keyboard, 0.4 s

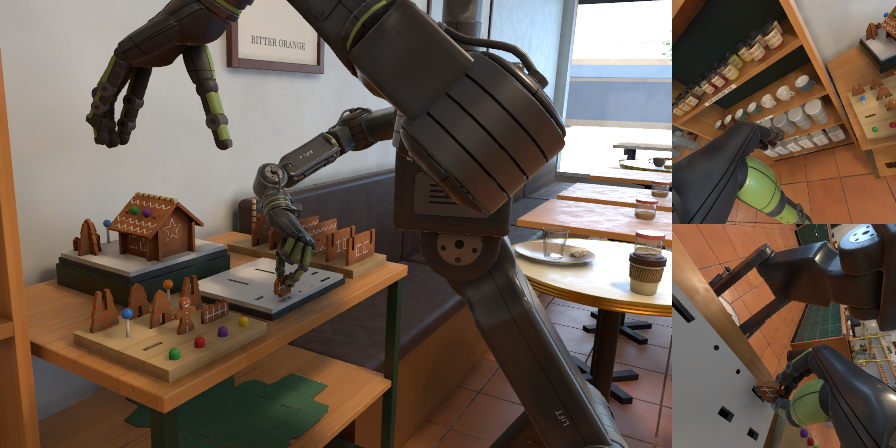R -92 369 1113, -26 87 -42, 85 0 -52, 4, tips 15 36 125, 25 54 126, 6 55 125, -10 43 56, -22 41 51. L -172 49 607, 0 100 0, 98 0 -21, 96, tips 15 12 123, 21 -106 124, 4 -106 125, -13 -107 122, -28 -104 102. Base. Camera 1236, 1 22 97, 100 -2 0

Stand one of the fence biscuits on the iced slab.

R> a1 f10 s1 k1 e2 x4
